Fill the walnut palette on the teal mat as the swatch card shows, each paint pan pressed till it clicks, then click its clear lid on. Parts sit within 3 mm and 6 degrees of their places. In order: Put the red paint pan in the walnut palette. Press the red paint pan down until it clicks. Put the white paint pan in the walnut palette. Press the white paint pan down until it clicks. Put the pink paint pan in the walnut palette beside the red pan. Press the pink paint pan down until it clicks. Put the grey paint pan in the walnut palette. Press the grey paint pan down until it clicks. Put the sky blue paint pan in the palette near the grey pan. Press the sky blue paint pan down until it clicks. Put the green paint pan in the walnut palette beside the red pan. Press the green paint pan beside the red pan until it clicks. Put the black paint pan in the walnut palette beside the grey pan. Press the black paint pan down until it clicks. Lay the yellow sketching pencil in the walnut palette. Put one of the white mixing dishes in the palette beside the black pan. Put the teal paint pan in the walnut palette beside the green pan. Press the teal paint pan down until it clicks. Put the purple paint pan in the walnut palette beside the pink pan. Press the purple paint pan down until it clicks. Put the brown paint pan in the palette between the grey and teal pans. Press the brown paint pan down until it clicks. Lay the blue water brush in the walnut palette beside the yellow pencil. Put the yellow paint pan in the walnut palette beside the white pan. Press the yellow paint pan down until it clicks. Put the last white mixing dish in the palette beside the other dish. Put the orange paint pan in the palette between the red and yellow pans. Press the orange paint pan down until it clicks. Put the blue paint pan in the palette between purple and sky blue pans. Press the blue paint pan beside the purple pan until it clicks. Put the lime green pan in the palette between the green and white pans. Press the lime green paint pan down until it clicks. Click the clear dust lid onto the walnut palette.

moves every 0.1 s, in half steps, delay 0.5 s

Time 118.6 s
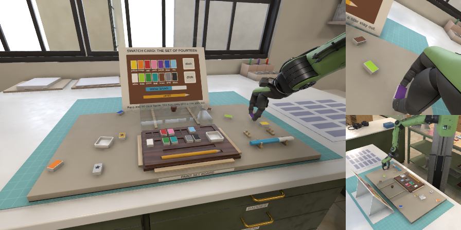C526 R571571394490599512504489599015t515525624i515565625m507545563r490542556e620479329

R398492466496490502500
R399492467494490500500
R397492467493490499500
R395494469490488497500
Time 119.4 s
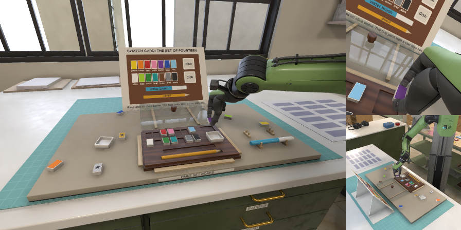C526 R529569380486599510492489599015t515525624i515565625m507545563r490542556e601513314

R481504494
hold
hold
hold
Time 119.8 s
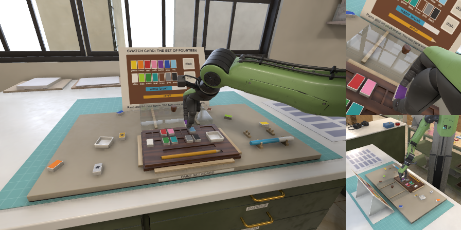C526 R508568374491600500483498598015t515525624i515565625m507545563r490542556e580524309

hold
R500510500498500499500
R504518498
R504520498
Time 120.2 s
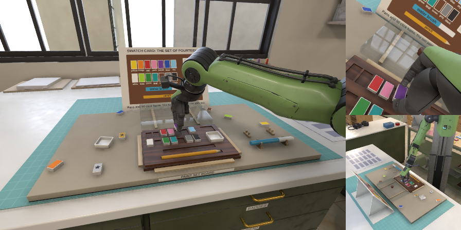C526 R502570372496600495478504598015t515525624i515565625m507545563r490542556e571526309

R501516498499500502500
R497510500
R496504502
R493500505
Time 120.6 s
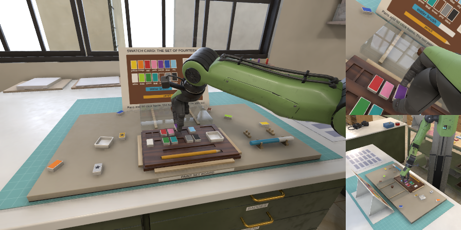C526 R502570372496600495478505598015t515525624i515565625m507545563r490542556e571526309

R495500506
hold
hold
hold
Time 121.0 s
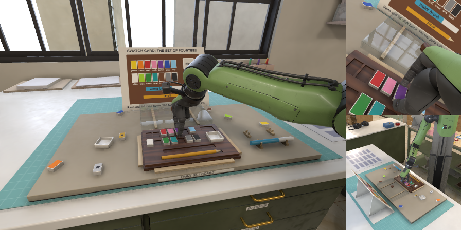C526 R503574372496600494478505598015t515525624i515565625m507545563r490542556e571527308

hold
Rt502511498i501491498r500501499
Rt501504499i501497499r500501500
Rt500499500i500501500r500499500
